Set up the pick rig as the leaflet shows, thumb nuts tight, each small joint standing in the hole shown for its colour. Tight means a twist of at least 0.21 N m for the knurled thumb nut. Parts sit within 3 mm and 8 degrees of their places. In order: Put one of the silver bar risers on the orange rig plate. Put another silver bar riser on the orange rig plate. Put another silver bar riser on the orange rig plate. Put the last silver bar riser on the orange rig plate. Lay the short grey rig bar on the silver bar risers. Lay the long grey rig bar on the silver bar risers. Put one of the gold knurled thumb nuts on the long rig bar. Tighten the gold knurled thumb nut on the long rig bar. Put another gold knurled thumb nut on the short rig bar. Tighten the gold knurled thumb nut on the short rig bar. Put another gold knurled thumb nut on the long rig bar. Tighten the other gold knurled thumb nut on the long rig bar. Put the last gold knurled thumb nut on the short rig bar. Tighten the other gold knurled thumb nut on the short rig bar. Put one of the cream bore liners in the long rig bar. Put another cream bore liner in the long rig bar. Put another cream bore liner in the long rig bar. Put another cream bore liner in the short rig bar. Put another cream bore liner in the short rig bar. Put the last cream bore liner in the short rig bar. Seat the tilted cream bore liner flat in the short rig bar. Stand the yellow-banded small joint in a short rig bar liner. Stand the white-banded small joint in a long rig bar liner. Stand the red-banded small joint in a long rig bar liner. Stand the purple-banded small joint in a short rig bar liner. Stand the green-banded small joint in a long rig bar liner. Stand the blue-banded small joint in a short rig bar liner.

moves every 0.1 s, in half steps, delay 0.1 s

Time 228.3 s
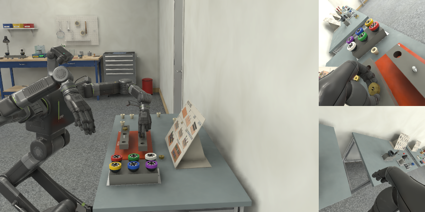C515 R424598526500600500572500430096t515488623i521606624m504606625r487607622l472604602e337585526 L473655652500600501514499599023t515474624i524436625m506435626r490457556l478459551e442604742

L498498502498568500500t500488497
L498496502500544498500t500486496m500507497
Lt500484495i498507498
hold
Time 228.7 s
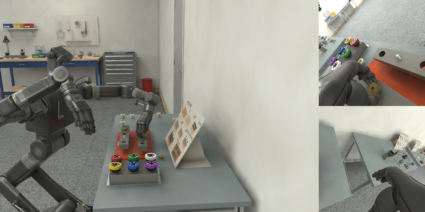C515 R424599526500600500572500430096t515488623i521606624m504606625r487607622l472604602e337585526 L473655652500600500546500589023t515474624i524436625m506435625r490457556l478459551e444607735

L500496502500500500500t500488497i499505499m500505498
hold
hold
hold
hold
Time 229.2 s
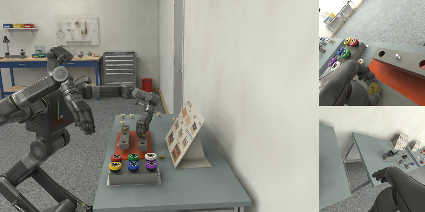C515 R424598526500600500572500430096t515488623i521606624m504606625r487607622l472604602e337585526 L473655652500600500546500589023t515473624i524436626m506435625r490457556l478459551e444607735

L498496500500490500500t500492498i499504499m500504499
L498496500500474500500t500498500i500501500m500501500
L500498502500444500500t500501500i500499500m500499500e488484541
L500498502502420500500i500498500m500498500e482464554
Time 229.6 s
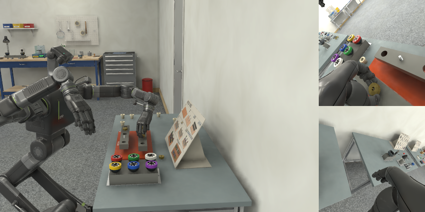C515 R424599526500600500572500430096t515488623i521606624m504606625r487607622l472604602e337585526 L474655652500600500527500596025t514475624i524436626m506435626r490457556l478459551e443606739

L496498503500410500500t501501500i500497500m500497500
L496498503498416498500t501502500i500497500m500497500
L498496502498420498500t501503500i500497500m500497500e489458518
L498498502500424500500t500502500i500496500m500497500r500501502l500501501
